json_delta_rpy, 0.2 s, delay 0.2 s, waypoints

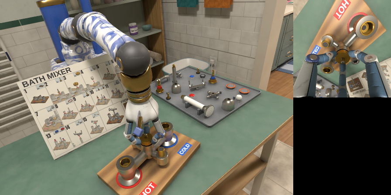R 700 -20 109, -6 2 -100, -93 -37 5, 33, tips 0 -24 146, 22 13 146, -20 13 146. Base. Camera 1070 -211 498, -74 43 -52, 56 82 -13

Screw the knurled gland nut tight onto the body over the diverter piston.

{"arm": {"position": {"x": 0.3, "y": 0.2, "z": -0.1}, "rotation": {"roll": 0.4, "pitch": 0.0, "yaw": -12.6}, "grip": 0.24, "thumb": {"thumb_x": 0.0, "thumb_y": -1.1, "thumb_z": 0.0}, "index": {"index_x": 0.0, "index_y": 1.1, "index_z": 0.0}, "middle": {"middle_x": -1.6, "middle_y": 0.5, "middle_z": 0.0}}, "base": {"forward": -0.2, "left": 0.2, "turn_left": 0.0}}
